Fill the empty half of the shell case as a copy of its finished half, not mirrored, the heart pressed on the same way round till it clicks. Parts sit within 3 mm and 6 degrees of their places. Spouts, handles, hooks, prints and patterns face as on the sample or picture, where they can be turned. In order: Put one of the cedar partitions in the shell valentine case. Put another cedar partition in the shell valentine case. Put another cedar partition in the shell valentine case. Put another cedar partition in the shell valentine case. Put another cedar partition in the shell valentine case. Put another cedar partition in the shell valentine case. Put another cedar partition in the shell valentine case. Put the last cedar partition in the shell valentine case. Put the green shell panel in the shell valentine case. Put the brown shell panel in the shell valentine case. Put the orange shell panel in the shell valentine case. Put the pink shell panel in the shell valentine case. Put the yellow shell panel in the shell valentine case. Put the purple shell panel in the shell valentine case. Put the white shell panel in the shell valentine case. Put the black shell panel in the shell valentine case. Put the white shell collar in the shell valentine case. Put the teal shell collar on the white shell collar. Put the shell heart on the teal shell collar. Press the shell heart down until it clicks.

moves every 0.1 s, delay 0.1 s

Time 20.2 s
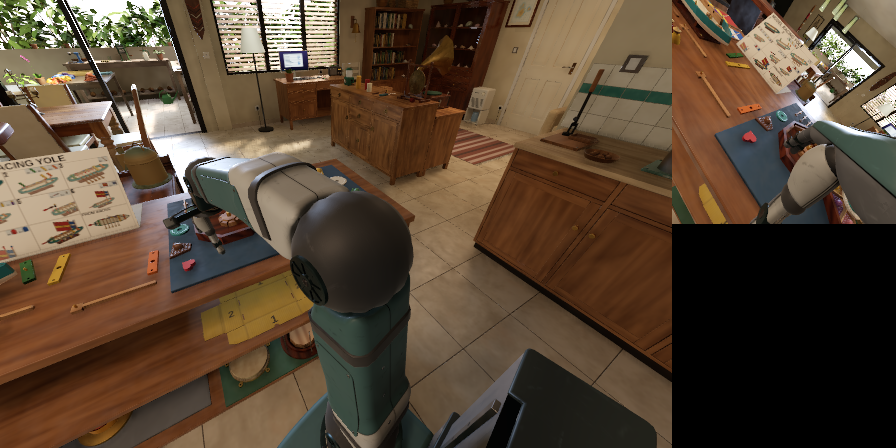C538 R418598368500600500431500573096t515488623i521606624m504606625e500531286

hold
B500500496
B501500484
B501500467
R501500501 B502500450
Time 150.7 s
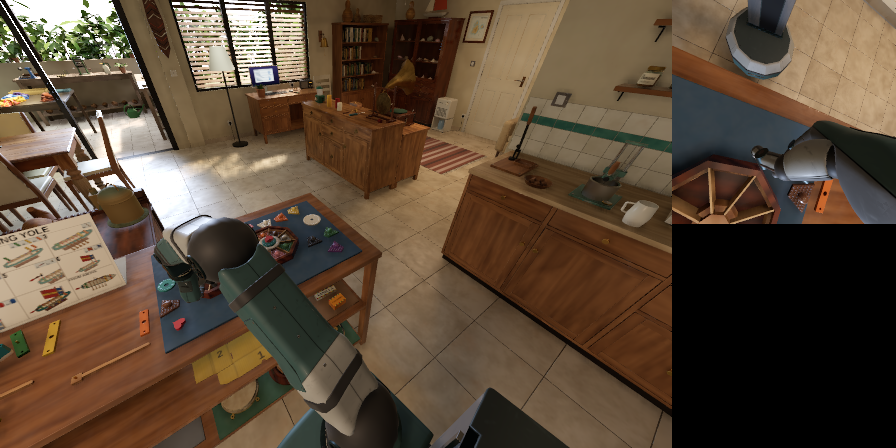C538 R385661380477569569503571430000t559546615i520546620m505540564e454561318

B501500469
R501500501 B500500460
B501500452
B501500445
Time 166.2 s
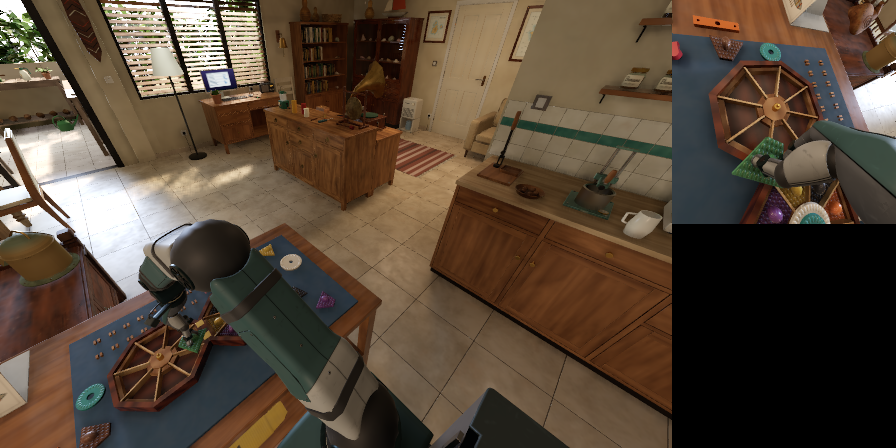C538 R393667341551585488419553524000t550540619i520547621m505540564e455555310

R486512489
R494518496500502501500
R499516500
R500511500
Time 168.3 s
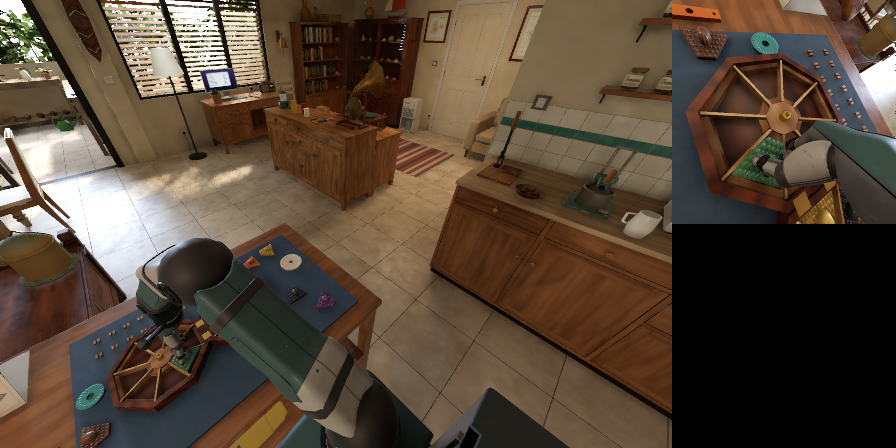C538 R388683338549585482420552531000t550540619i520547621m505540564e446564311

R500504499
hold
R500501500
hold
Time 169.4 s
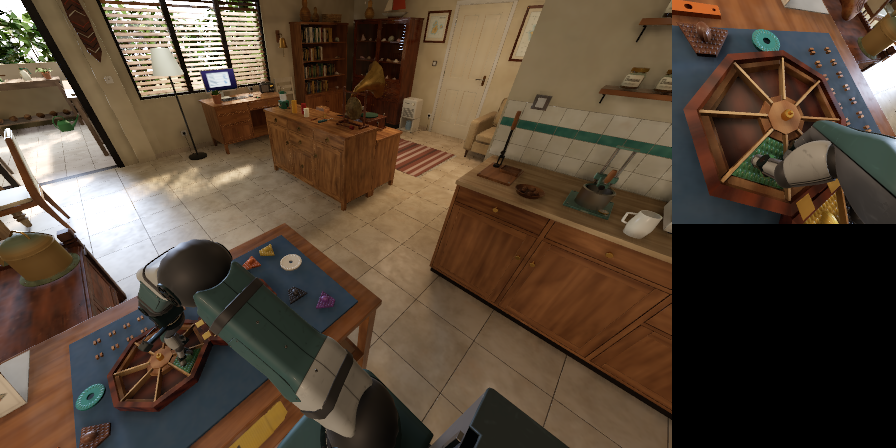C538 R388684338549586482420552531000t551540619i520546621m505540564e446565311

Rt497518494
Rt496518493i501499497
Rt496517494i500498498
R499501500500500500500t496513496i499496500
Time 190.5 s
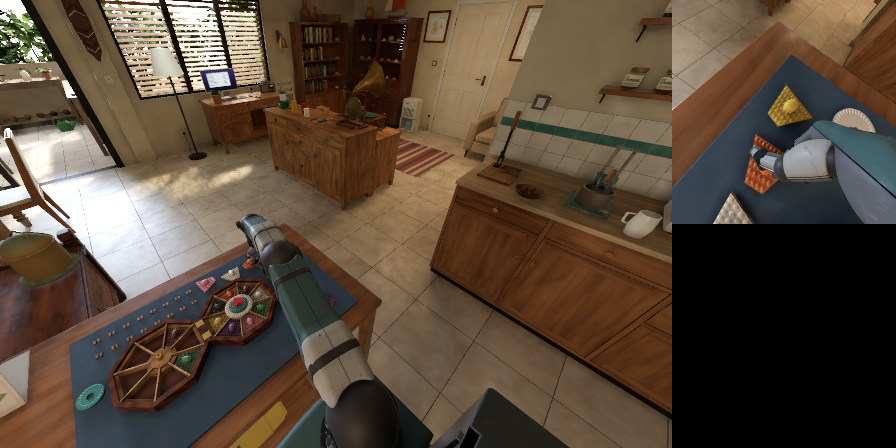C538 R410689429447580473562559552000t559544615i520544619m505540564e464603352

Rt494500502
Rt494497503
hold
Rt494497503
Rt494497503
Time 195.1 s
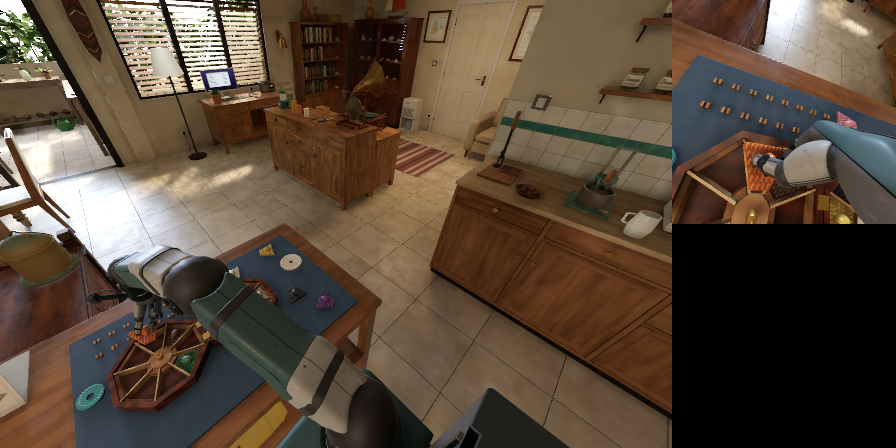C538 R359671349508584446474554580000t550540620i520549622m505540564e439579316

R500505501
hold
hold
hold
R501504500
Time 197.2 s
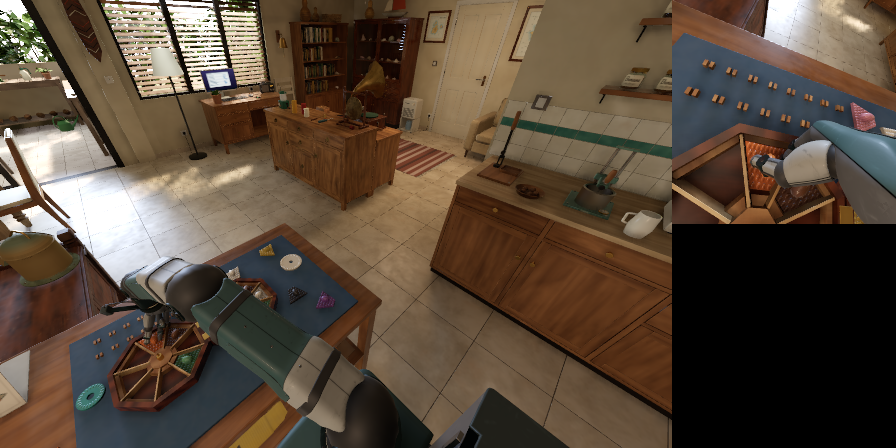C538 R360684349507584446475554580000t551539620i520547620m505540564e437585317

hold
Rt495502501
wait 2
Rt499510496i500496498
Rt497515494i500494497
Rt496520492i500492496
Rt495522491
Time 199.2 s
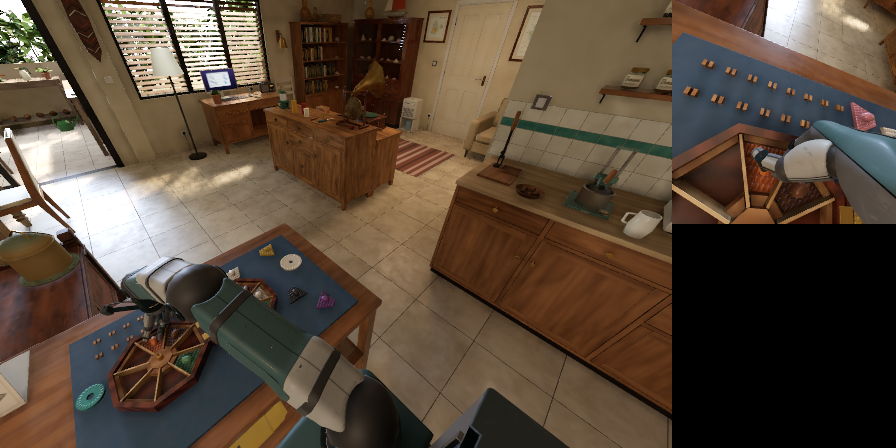C538 R360684349507584446475554580000t557545616i520546620m505540564e437585317

R501494501
R501492501
R501490502500501500500
R503484508500506500500
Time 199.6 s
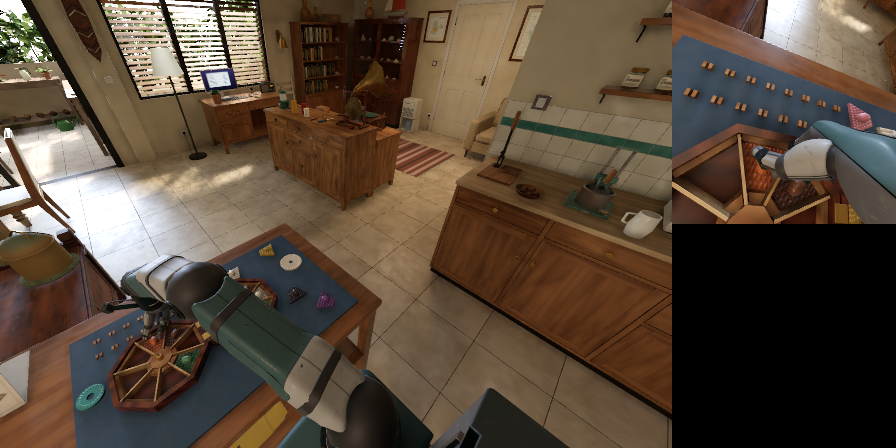C538 R361682349507584446475554580000t558546615i520545620m505540564e437584317

R505478518499512500500
R510480535498522501500
R514487552498532501500
R518494564497539502500
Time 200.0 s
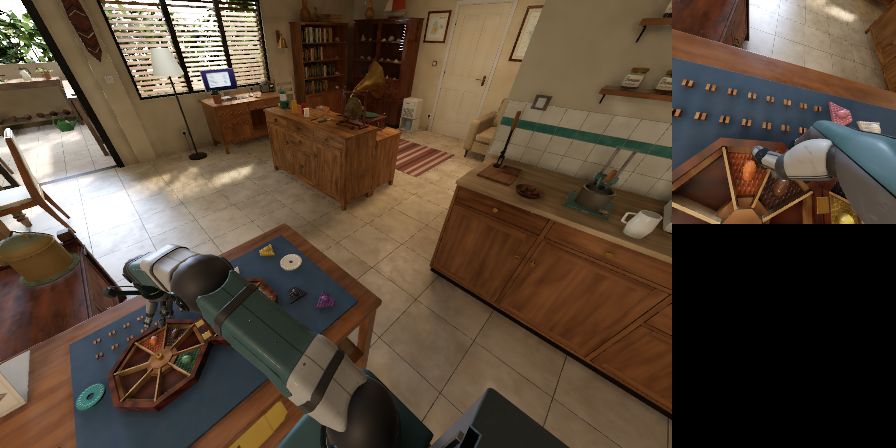C538 R362675356498583444489555583000t558546615i520545620m505540564e440581320

R520498569497542502500
R521500570498542502500
R521500566498539502500
R517500553498531502500
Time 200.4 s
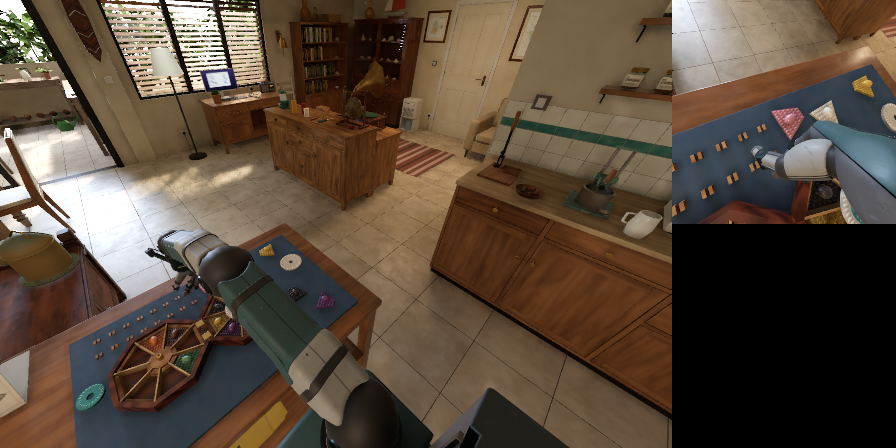C538 R369673384465581453534558574000t558546615i520545620m505540564e445587331

R512501537499521501500
R506505519500511501500
R503509507
R500509501500501500500
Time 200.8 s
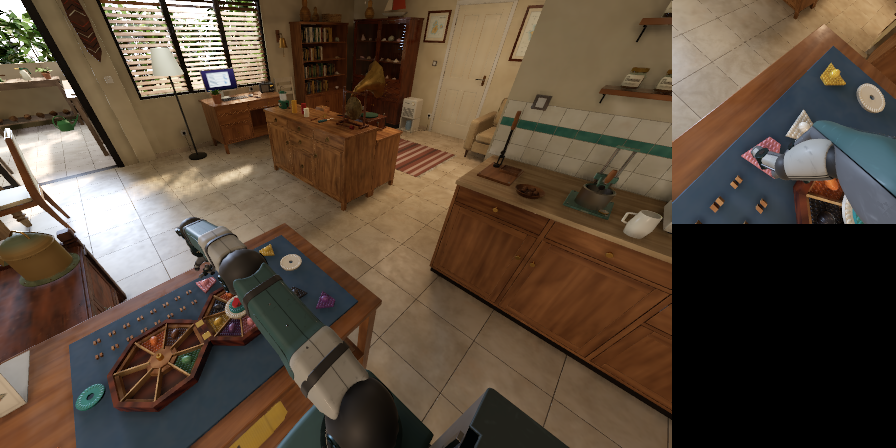C538 R374674401450579465555560558000t558546615i520545620m505540564e448596338

R500508500
hold
hold
hold
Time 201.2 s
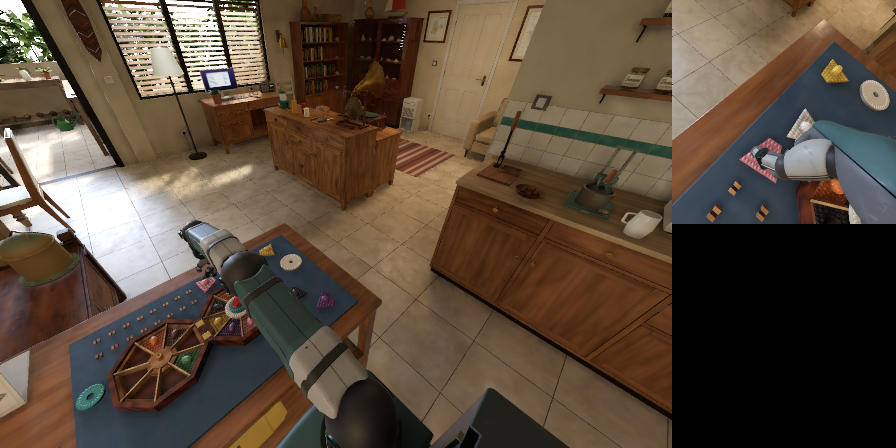C538 R374677401449579466555560557000t558546615i520545620m505540564e448598338

R500503500
R500507500
R500513499
R500517499500501500500
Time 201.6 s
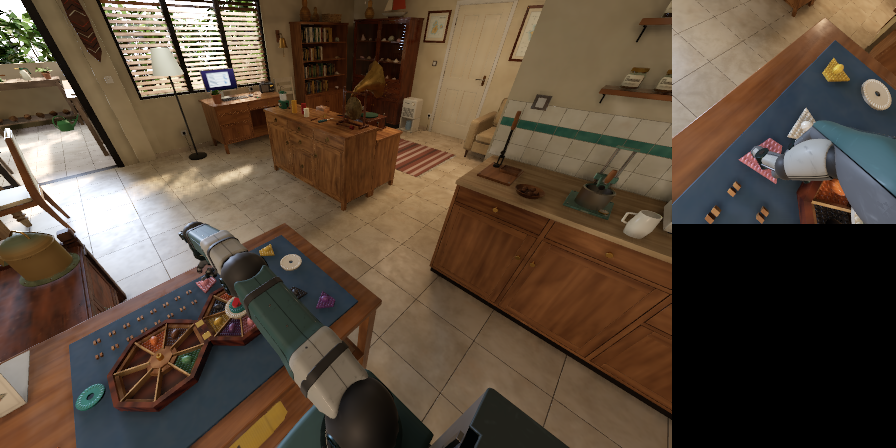C538 R374678401449579466555560558000t558546615i520545620m505540564e448599338

R500519499
R500518500
R500515500
R500511500
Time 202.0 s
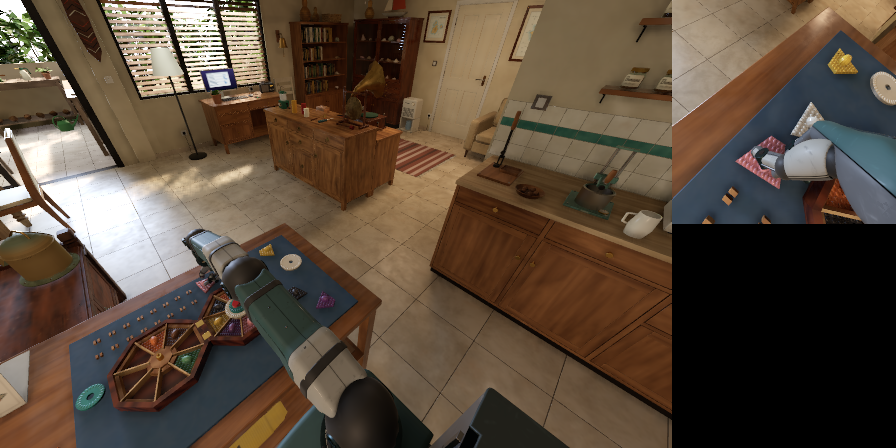C538 R374685401449579466556560557000t558546615i520545620m505540564e447603339

R500507501
R500505501
R499502501i500501500
R498501501i501504501
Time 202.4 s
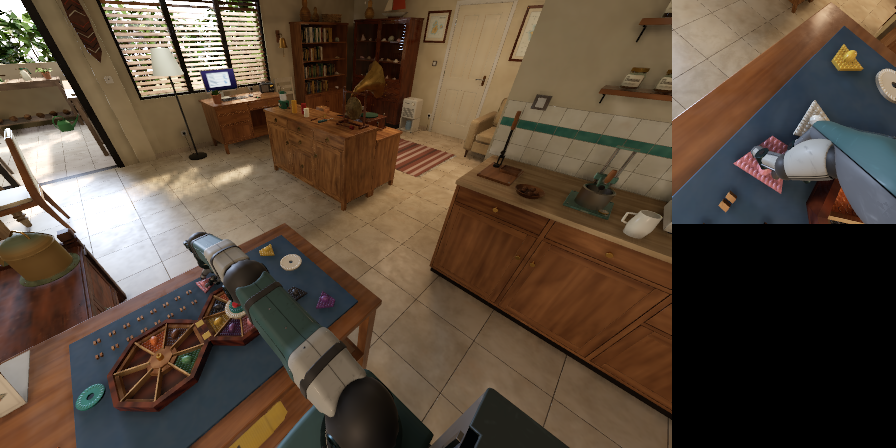C538 R374689401449579466556560557000t558546615i520543619m505540564e447606339

Ri501506502
Ri502508502
Ri501509504
Ri501510504
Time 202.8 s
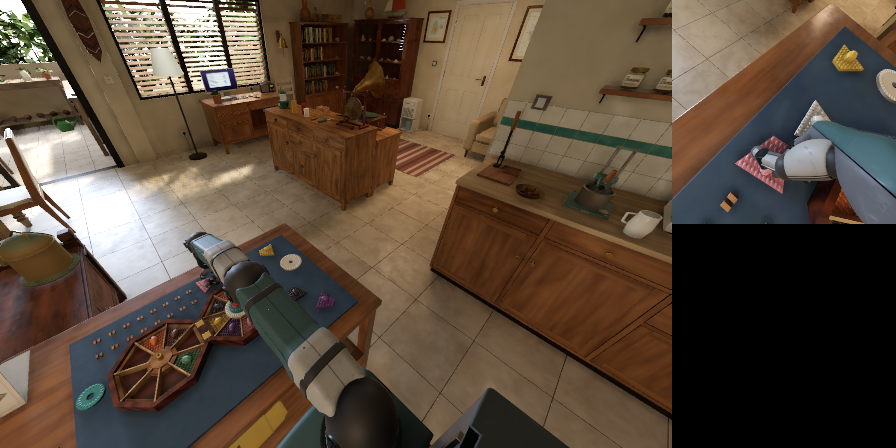C538 R373689401449579466556560557000t558546615i521545618m505540564e447607339

Ri500510505
Rt501497501i500501501
hold
hold
Rt501497501
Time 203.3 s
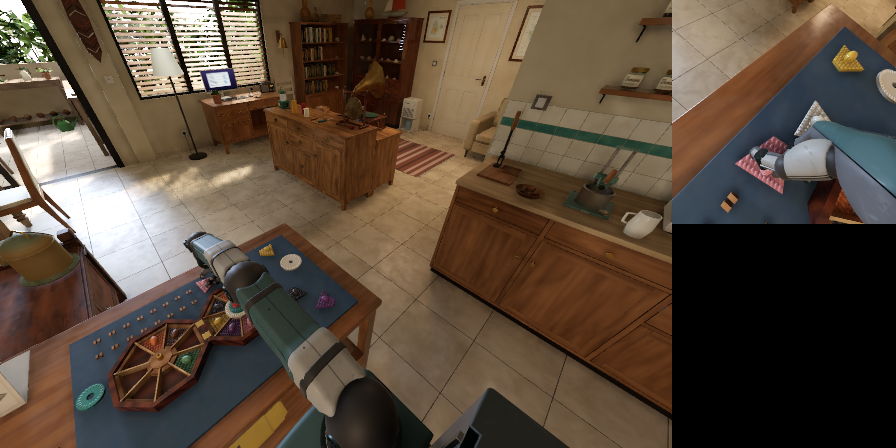C538 R373689401449579466556560557000t559544616i520544618m505540564e447607339

Rt501497501i500502501
hold
Rt501497500
Rt494499502i500503502
hold
Rt494501502
Rt494502501i500504502
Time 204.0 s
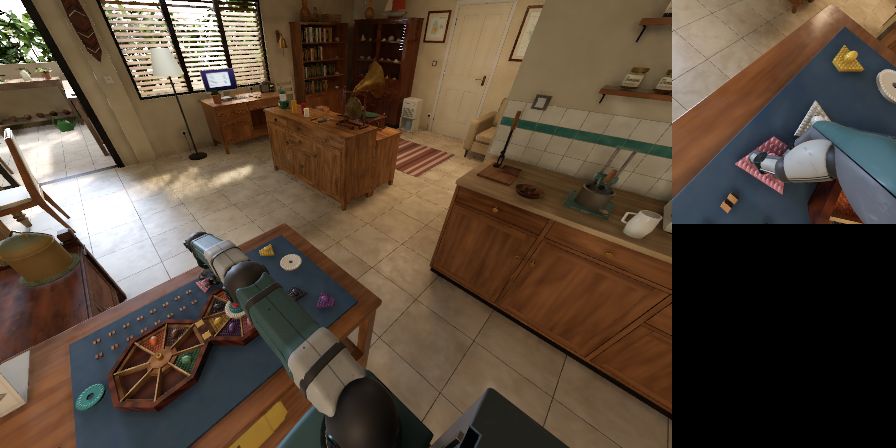C538 R373689401449579466556560557000t555540619i520544619m505540564e447607339

Rt494502501
Rt494502501i501504502
Rt494503501
Rt494504501
Rt494505500
hold
Rt495504500
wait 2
R500501500
R500500500
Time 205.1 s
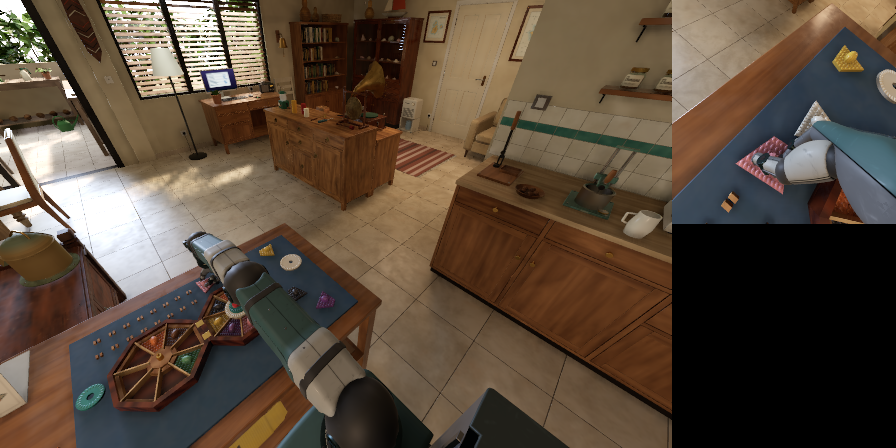C538 R373689401449579466556560557000t552542619i521545619m505540564e447607339

R500497500
R500493500
R500488500
R500485500
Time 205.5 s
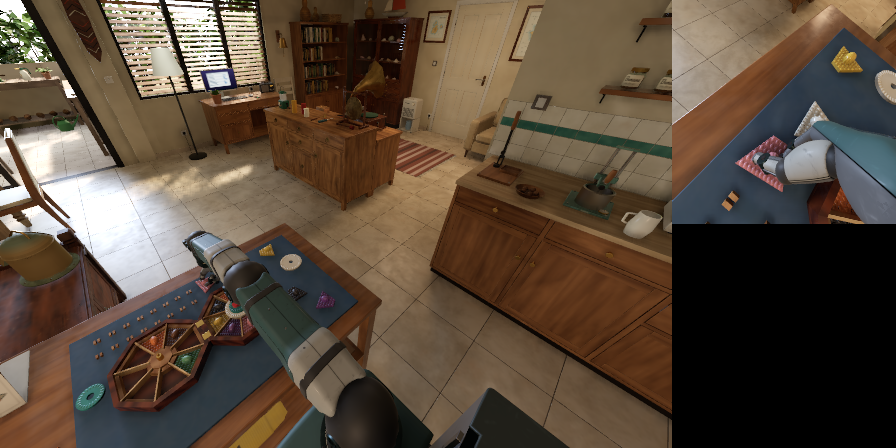C538 R373687401449579466556560557000t551543619i521547620m505540564e447606339

R500485500
R501488500
R500493500
R500497500
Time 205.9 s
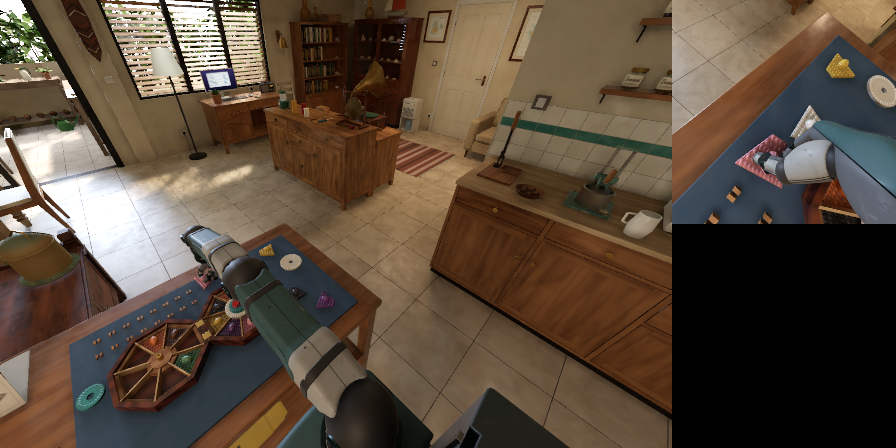C538 R373682401449579466556560557000t551543619i521549621m505540564e447602339

hold
hold
R500496500
R500490500
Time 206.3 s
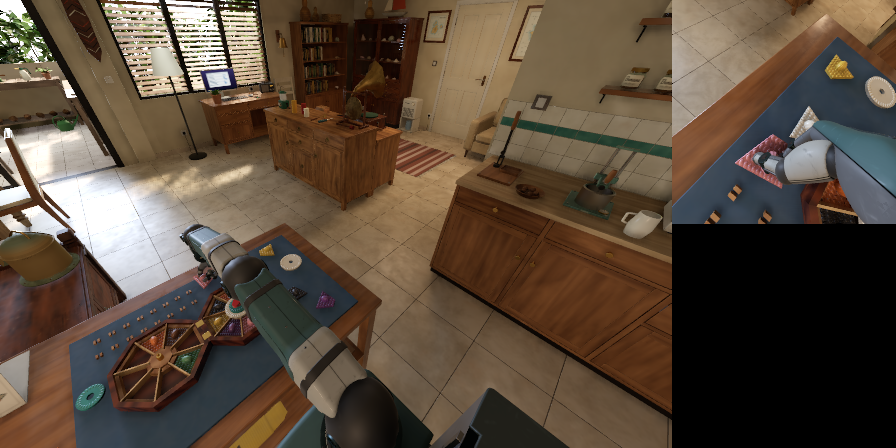C538 R373681401449579466556560557000t551543619i521549621m505540564e447602339

R500478499500499500500
R501468495500498500500
R502467481501492500500
R502473465501484499500
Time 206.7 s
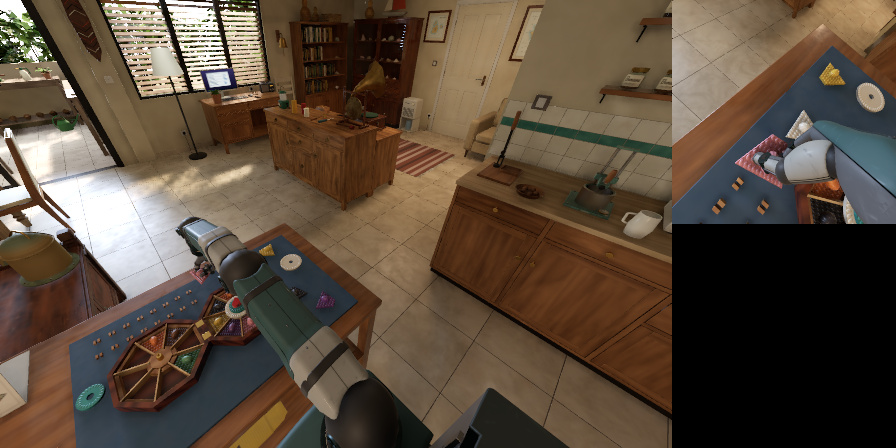C538 R373671400450579465554560558000t551543619i521549621m505540564e448597338

R504484445501474498500
R506494431502466498500
R508499423502462498500
R509501421502461498500
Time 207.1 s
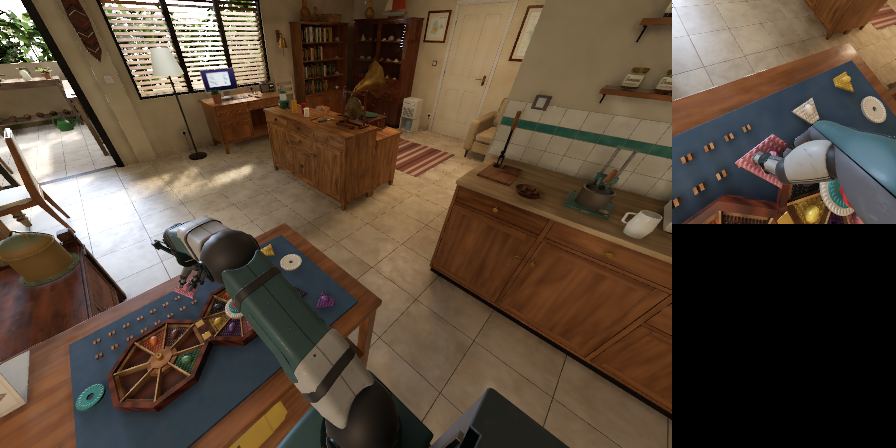C538 R376666376468581451529558577000t551543619i521549621m505540564e450575328

R510501421502460498500
R511501421502459498500
R512501424502459498500
R512501429502461498500
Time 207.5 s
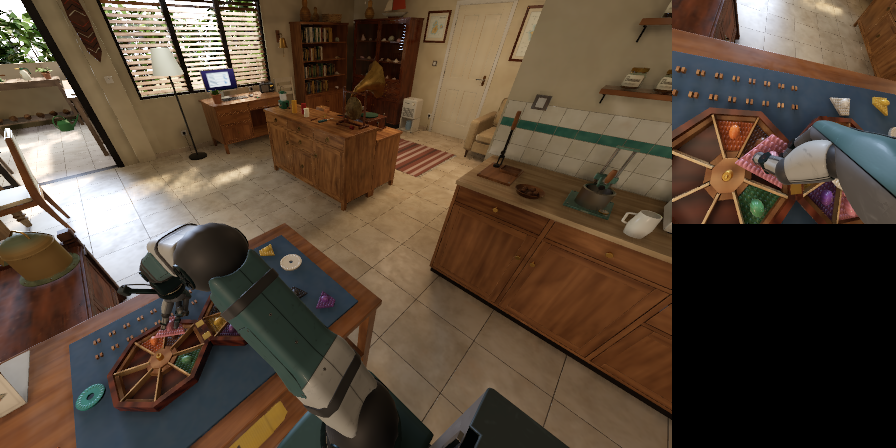C538 R381666344500584445483554582000t551543619i521549621m505540564e452559313

R509503444502468498500
R507505460501476498500
R503513478500487499500
R501519491500495499500
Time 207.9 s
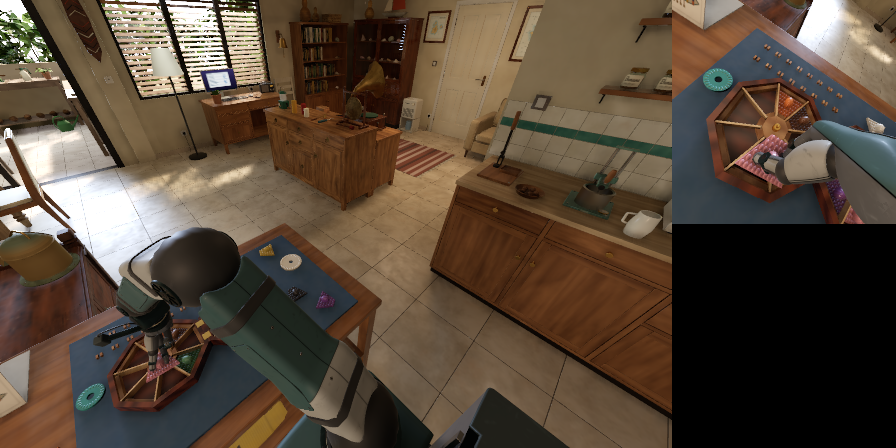C538 R386668323524585453452553570000t551543619i521549621m505540564e454553303

R500518498
R500512500
R500506500
hold
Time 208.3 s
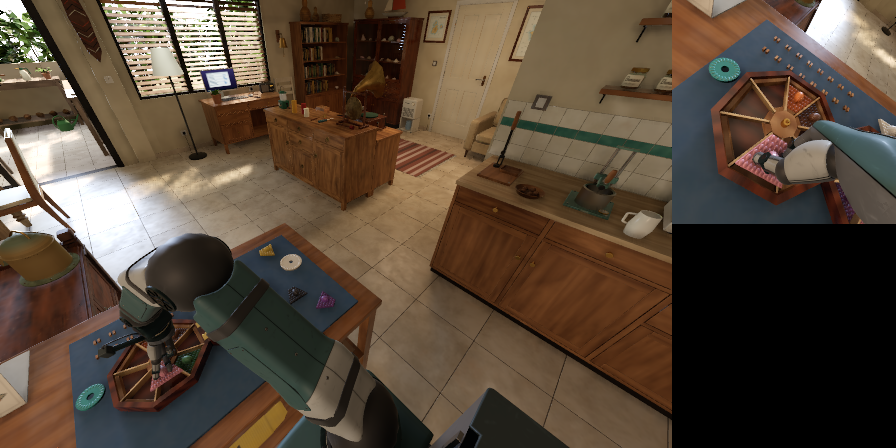C538 R386674322525584453451553569000t551543619i521549621m505540564e451556303

hold
hold
R502505498
R503510497
R503512497
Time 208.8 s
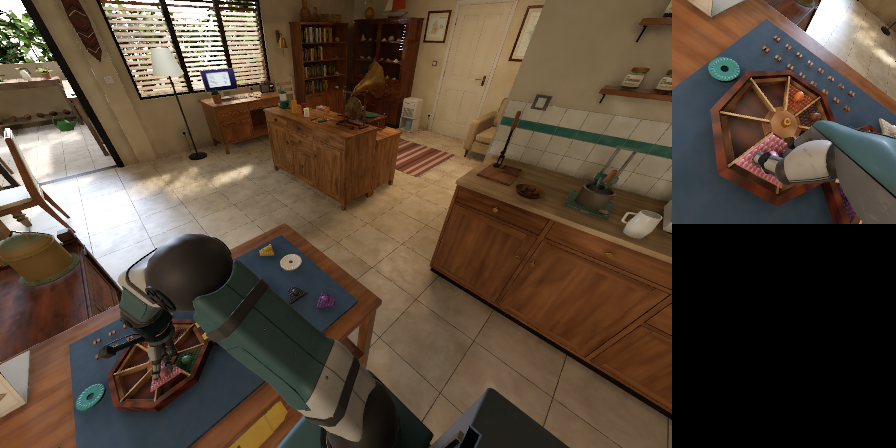C538 R386675322525585453451553569000t551543619i521549621m505540564e450556303

R501510498500501500500
R501507499
R500505501
R499503502
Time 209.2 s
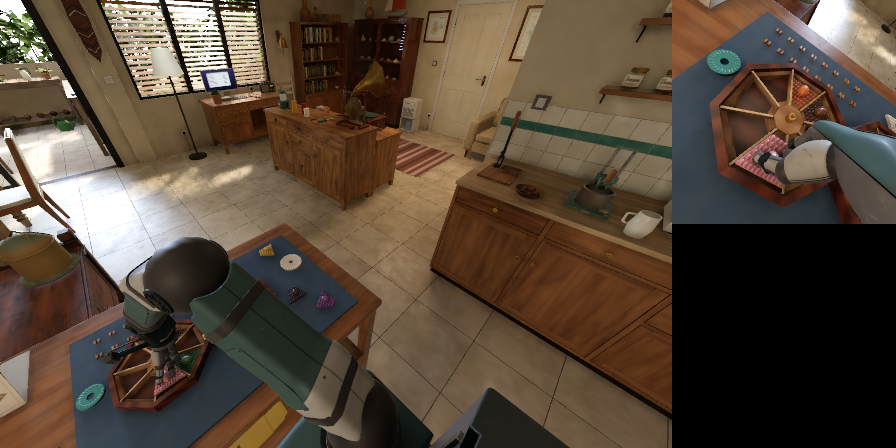C538 R387679321525584452452553570000t551543619i521549621m505540564e449558303

R498502502
R498504501
R499507501
R500509500
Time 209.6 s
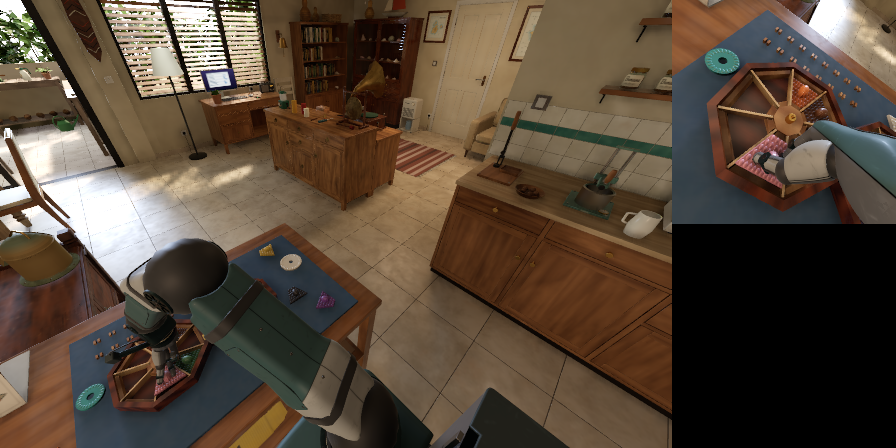C538 R386681322525584452452553570000t551543619i521549621m505540564e448559304

R501508500
R501506499
R501504500
hold
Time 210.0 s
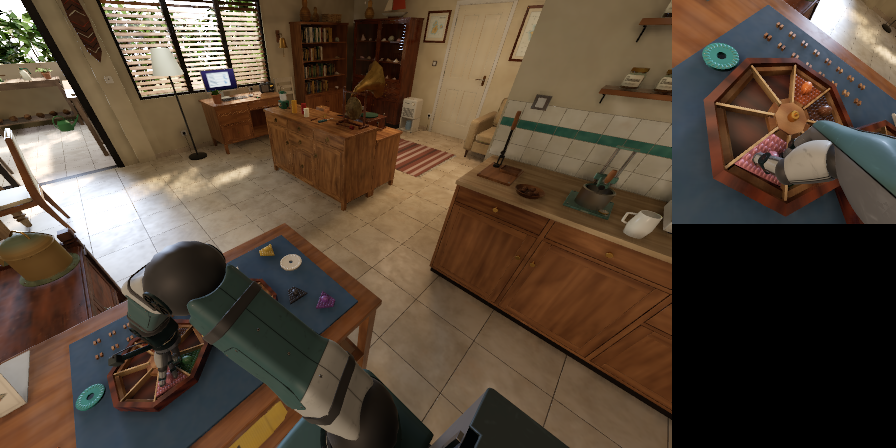C538 R386684321525584453452553570000t551543619i521549621m505540564e447561304

R500501500
hold
hold
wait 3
Rt499504497i499494497
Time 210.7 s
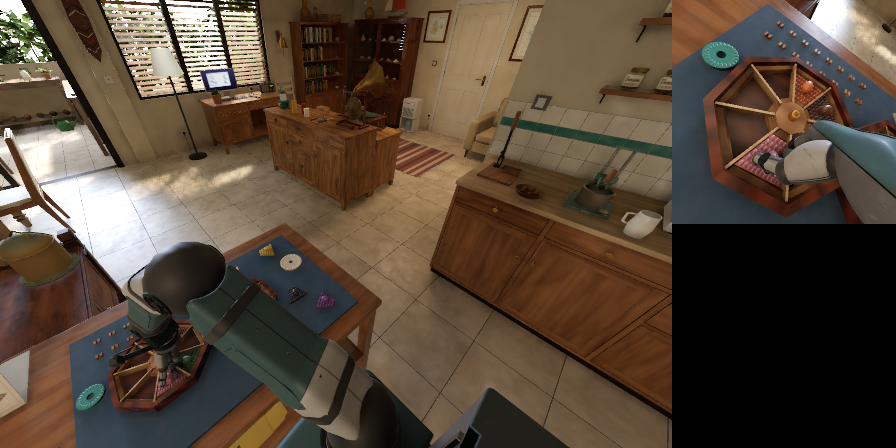C538 R386684322525584453452553570000t551543619i521549621m505540564e446561304

Rt499506496i499491496
Rt498508494i499488494
Rt498509494i499489494
Rt499508496i500494497
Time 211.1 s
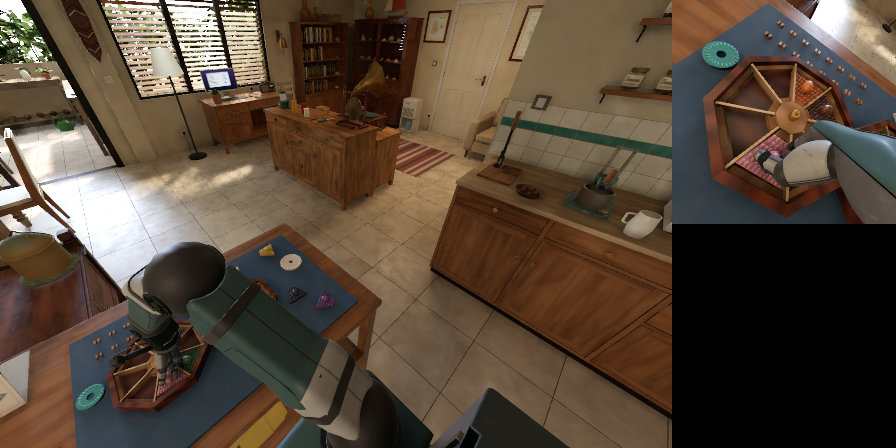C538 R386684321525584453452553570000t552545616i520542618m505540564e446561304

Rt500507499i500502501
Rt501502503i502511506
Rt502497505i501511505
Rt502493504i501506503
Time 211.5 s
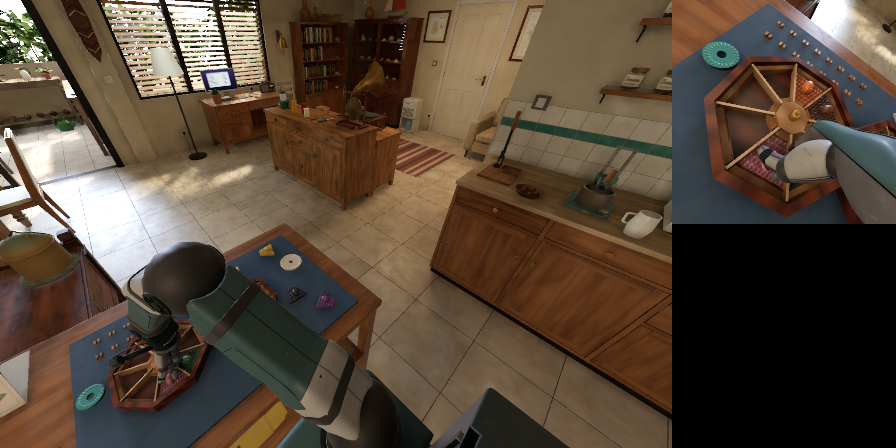C538 R386684321525584453452553570000t552551614i520540617m505540564e446561304

Rt504495500i500501500
Rt505498497i500499499
Ri500498499
Ri500499500
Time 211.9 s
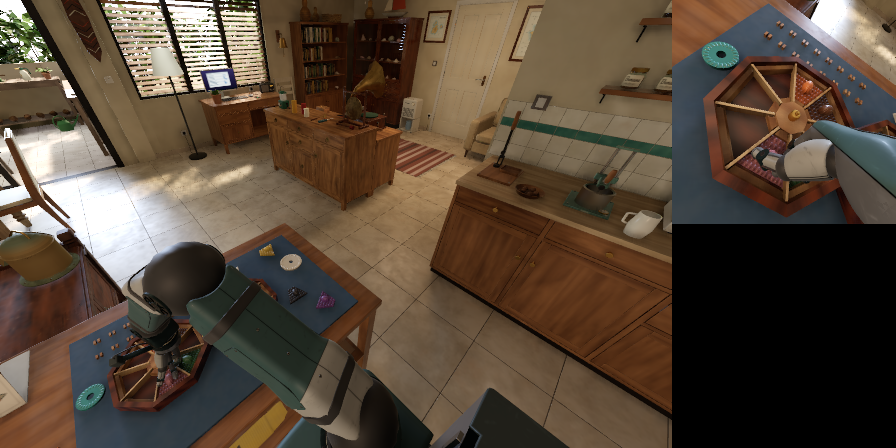C538 R386684321525584453452553570000t557546616i521546619m505540564e446561304

R501500501
R502500502
R502497502
R501494501
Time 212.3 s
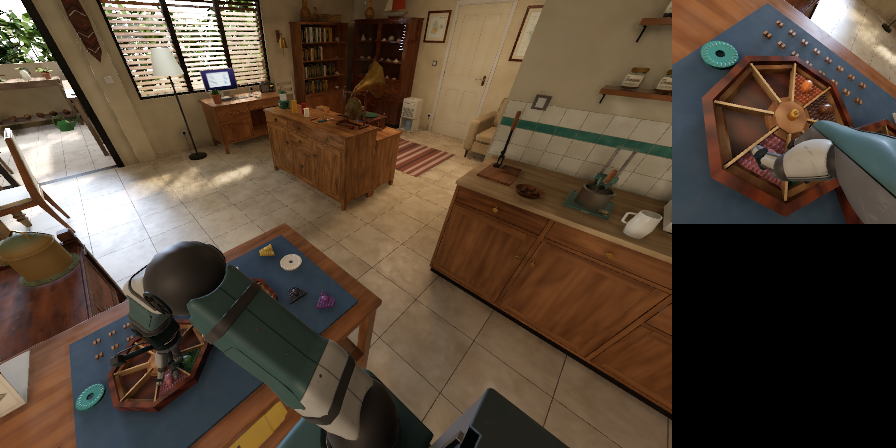C538 R386684322525584453452553570000t559546615i521545620m505540564e447561305

R500492500
R500490500500501500500
R501481501
R502472504500502500500
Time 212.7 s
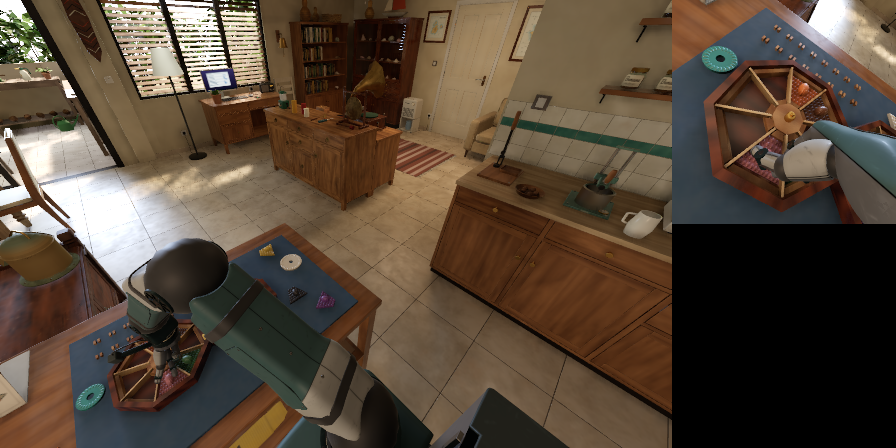C538 R386681322524585452452553570000t559546615i521545620m505540564e448559304

R504470515500507501500
R507475527500514501500
R511485544499522501500
R514493556499527502500
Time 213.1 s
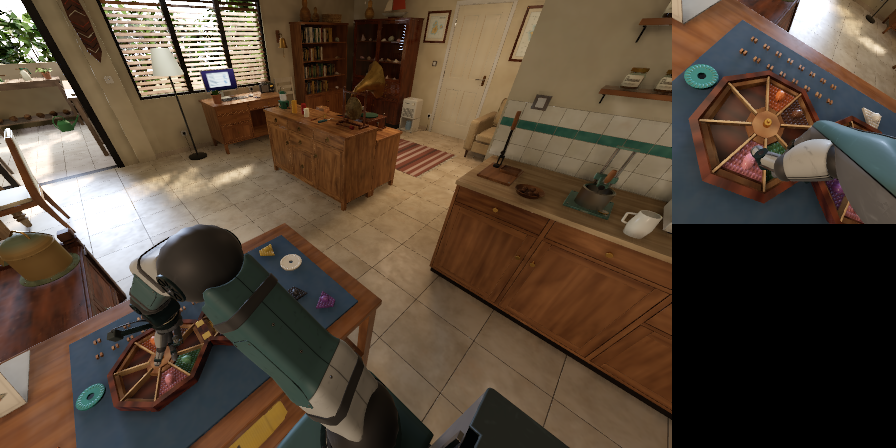C538 R388669330516585449462553576000t559546615i521545620m505540564e454554305

R517499563499530502500
R518500565499531503500
R518500567499532503500
R519500569499531503500
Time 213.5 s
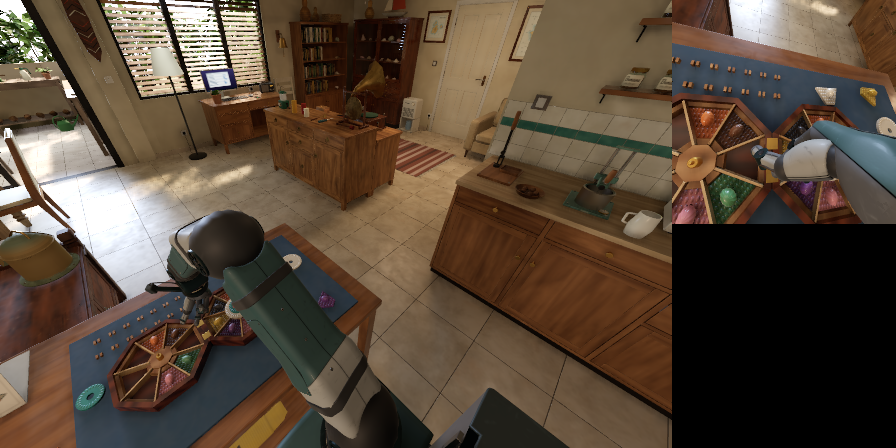C538 R394669355491584447495553585000t559546615i521545620m505540564e459555314

R520500569499530503500
R520500570500530503500
R521500570500530504500
R522500570500529504500
